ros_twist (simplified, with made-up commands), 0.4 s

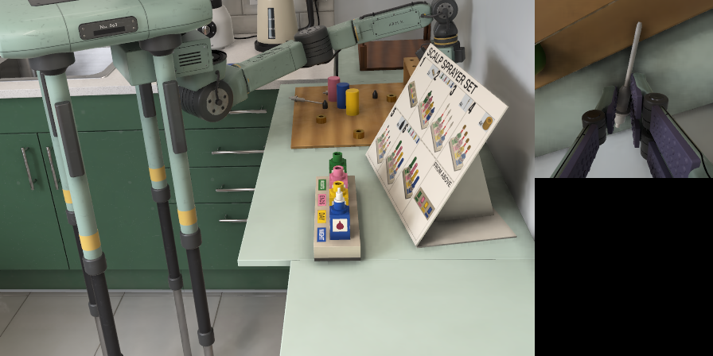R 907 -110 921, 6 -8 -99, 79 62 0, 12. Base. Camera -245 -1577 1585, 33 83 -44, 91 -40 -7

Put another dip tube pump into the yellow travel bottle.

twist: {linear: {x: -0.029, y: -0.050, z: 0.035}, angular: {x: -0.04, y: -0.01, z: -0.43}}
gripper: {position: 0.000}
cmd_vel: {linear: {x: 0.000, y: 0.000}, angular: {z: 0.000}}
